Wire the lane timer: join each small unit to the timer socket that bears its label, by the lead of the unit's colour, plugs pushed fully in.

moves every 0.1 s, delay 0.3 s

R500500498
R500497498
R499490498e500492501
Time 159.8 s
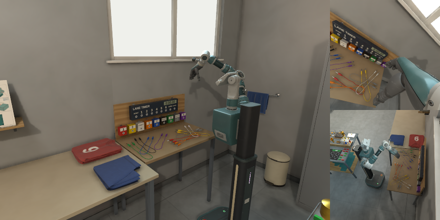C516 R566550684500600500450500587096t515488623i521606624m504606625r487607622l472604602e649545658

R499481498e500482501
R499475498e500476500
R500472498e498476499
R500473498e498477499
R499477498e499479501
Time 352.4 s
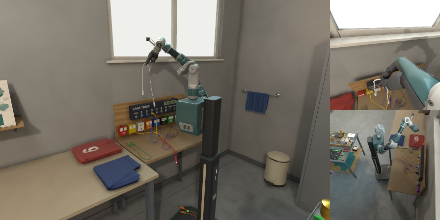C516 R461516677448585496493500600000t515540625i522547624m508548625r490543556l478542551e554526662

hold
hold
hold
hold
hold
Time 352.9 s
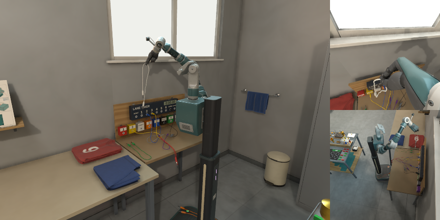C516 R461516677448585496493500600000t515540625i522547624m508548625r490543556l478542551e554526662

hold
hold
hold
hold
hold
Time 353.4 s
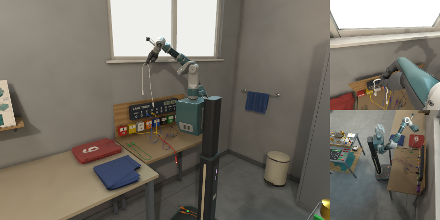C516 R461516677448585496493500600000t515540625i522547624m508548625r490543556l478542551e554526662

hold
hold
hold
hold
hold
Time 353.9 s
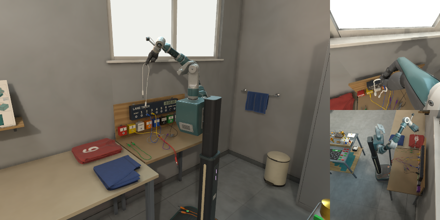C516 R461516677448585496493500600000t515540625i522547624m508548625r490543556l478542551e554526662

hold
hold
hold
hold
hold
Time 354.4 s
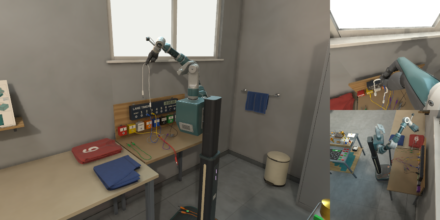C516 R461516677448585496493500600000t515540625i522547624m508548625r490543556l478542551e554526662

hold
hold
hold
hold
hold
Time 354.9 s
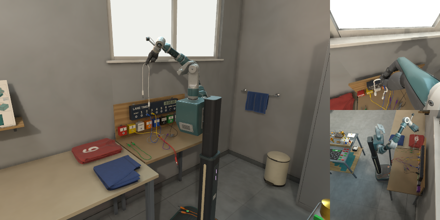C516 R461516677448585496493500600000t515540625i522547624m508548625r490543556l478542551e554526662

hold
hold
hold
hold
hold
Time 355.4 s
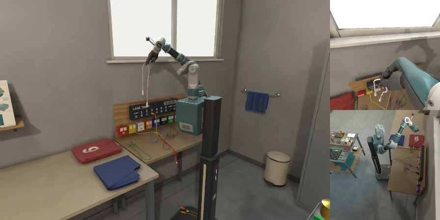C516 R461516677448585496493500600000t515540625i522547624m508548625r490543556l478542551e554526662

hold
hold
hold
hold
hold
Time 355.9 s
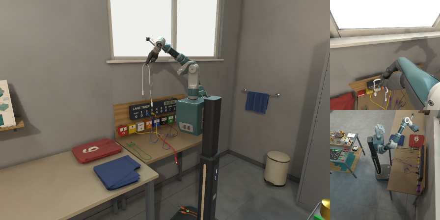C516 R461516677448585496493500600000t515540625i522547624m508548625r490543556l478542551e554526662

hold
hold
hold
hold
hold
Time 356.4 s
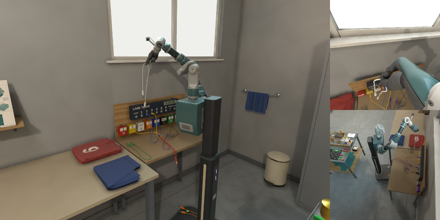C516 R461516677448585496493500600000t515540625i522547624m508548625r490543556l478542551e554526662

hold
hold
hold
hold
hold
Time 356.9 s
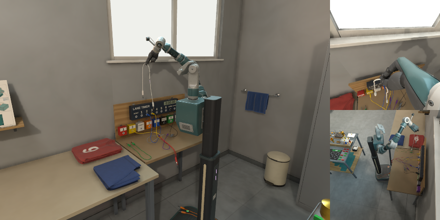C516 R461516677448585496493500600000t515540625i522547624m508548625r490543556l478542551e554526662

hold
hold
hold
hold
hold
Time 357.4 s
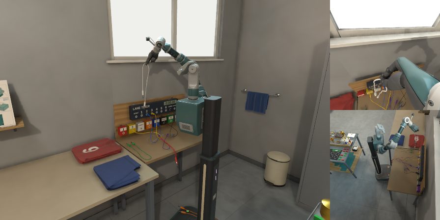C516 R461516677448585496493500600000t515540625i522547624m508548625r490543556l478542551e554526662

hold
hold
hold
hold
hold
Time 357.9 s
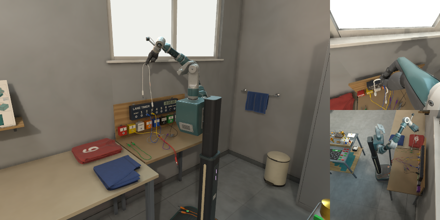C516 R461516677448585496493500600000t515540625i522547624m508548625r490543556l478542551e554526662

hold
hold
hold
hold
hold
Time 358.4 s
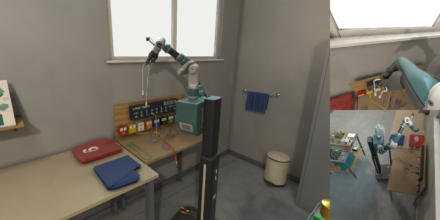C516 R461516677448585496493500600000t515540625i522547624m508548625r490543556l478542551e554526662

hold
hold
hold
hold
hold
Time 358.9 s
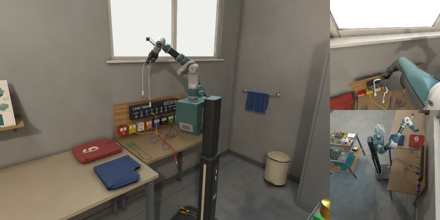C516 R461516677448585496493500600000t515540625i522547624m508548625r490543556l478542551e554526662

hold
hold
hold
hold
hold
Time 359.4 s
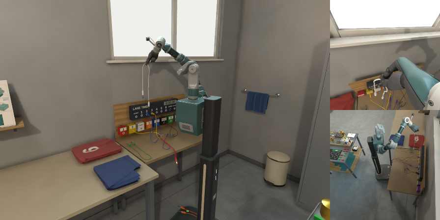C516 R461516677448585496493500600000t515540625i522547624m508548625r490543556l478542551e554526662

hold
hold
hold
hold
hold
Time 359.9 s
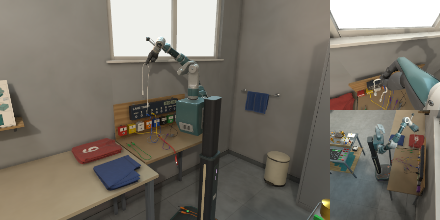C516 R461516677448585496493500600000t515540625i522547624m508548625r490543556l478542551e554526662

hold
hold
hold
hold
hold
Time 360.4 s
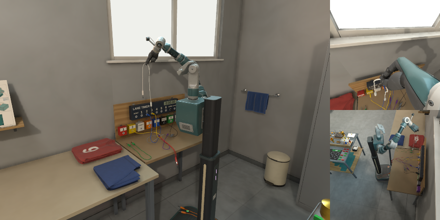C516 R461516677448585496493500600000t515540625i522547624m508548625r490543556l478542551e554526662

hold
hold
hold
hold
hold
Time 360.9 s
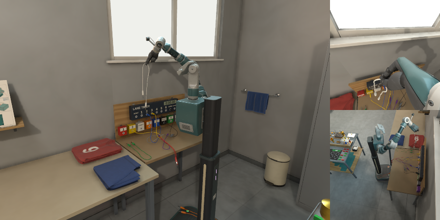C516 R461516677448585496493500600000t515540625i522547624m508548625r490543556l478542551e554526662

hold
hold
hold
hold
hold
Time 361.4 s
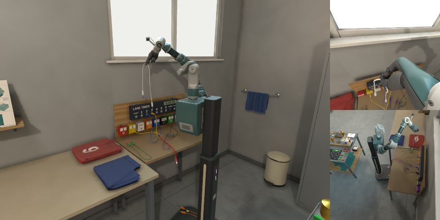C516 R461516677448585496493500600000t515540625i522547624m508548625r490543556l478542551e554526662

hold
hold
hold
hold
hold
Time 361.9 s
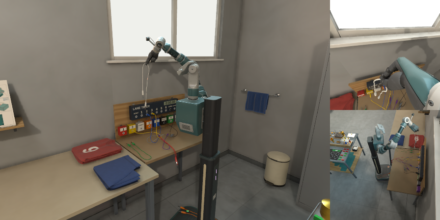C516 R461516677448585496493500600000t515540625i522547624m508548625r490543556l478542551e554526662

hold
hold
hold
hold
hold
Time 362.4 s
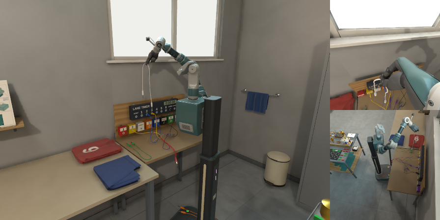C516 R461516677448585496493500600000t515540625i522547624m508548625r490543556l478542551e554526662

hold
hold
hold
hold
hold
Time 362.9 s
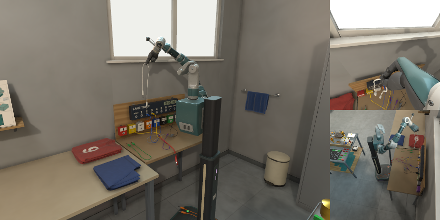C516 R461516677448585496493500600000t515540625i522547624m508548625r490543556l478542551e554526662

hold
hold
hold
hold
hold
